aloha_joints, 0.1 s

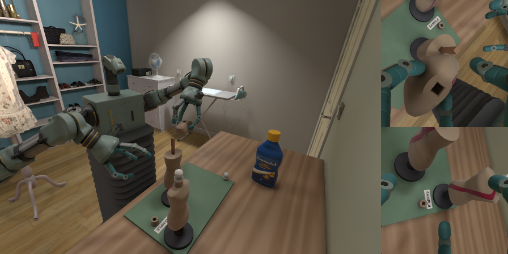R joints 76 60 -48 119 -113 84 -123, 509 -193 267, 47 58 -66, 86 -46 21, 103, tips 0 -74 147, 60 35 147, -31 18 147. L joints 121 25 -94 77 -77 95 -67, 526 26 368, 2 -49 -87, -5 -87 49, 61, tips 0 45 147, 32 -19 147, -30 -14 148. Torso joints 453. Base. Camera 990 -461 647, -60 69 -40, 75 66 3
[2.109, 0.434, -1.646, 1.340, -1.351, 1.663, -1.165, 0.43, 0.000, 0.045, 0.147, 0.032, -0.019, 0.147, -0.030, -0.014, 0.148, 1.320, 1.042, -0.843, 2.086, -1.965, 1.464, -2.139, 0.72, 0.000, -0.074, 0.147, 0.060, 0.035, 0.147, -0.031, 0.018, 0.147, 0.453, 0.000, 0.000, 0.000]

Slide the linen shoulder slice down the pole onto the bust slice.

[2.113, 0.420, -1.648, 1.312, -1.345, 1.698, -1.224, 0.32, 0.000, 0.045, 0.147, 0.021, -0.017, 0.145, -0.021, -0.013, 0.146, 1.320, 1.042, -0.843, 2.086, -1.965, 1.464, -2.139, 0.73, 0.000, -0.074, 0.147, 0.060, 0.035, 0.147, -0.030, 0.018, 0.146, 0.452, 0.000, 0.000, 0.000]
